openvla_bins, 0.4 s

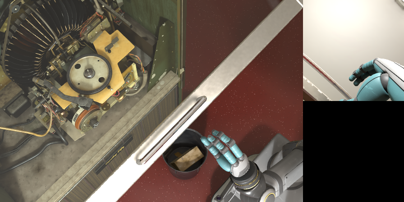R 119 79 828, -74 -67 -1, 20 -20 -96, 39, tips 13 14 104, 18 65 106, 3 65 105. Camera 2310, -7 -40 -91

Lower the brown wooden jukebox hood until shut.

126 121 113 121 140 132 124 128 128 128 128 128 128 128 128 128
